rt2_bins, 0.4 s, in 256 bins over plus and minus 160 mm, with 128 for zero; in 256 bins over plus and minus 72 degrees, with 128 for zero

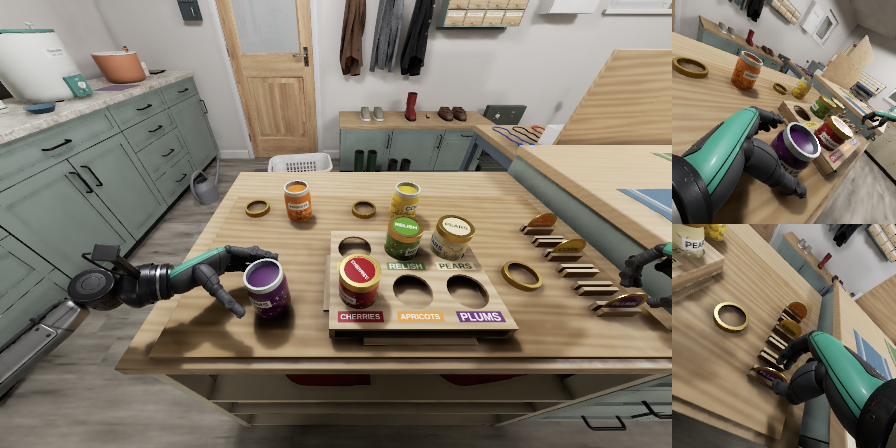R 394 -538 88, 0 -1 -100, 100 1 0, 22, tips 15 28 124, 24 66 125, 6 65 125, -10 40 66, -21 39 60. L 417 146 80, -24 -90 -35, -97 26 0, 96, tips 15 13 123, 22 -105 124, 5 -106 125, -12 -107 122, -28 -103 103. Base. Head 0 30. Camera 179 0 434, 75 0 -67, 0 -100 0

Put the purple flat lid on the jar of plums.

0 128 128 116 128 128 128 195 128 128 128 128 128 128 128 128 128 128 128 128 128 128 128 125 118 118 128 128 128 0 128 128 128 128 128 128 128 128 128 128 128 128 128 128 128 128 128 128 128 128
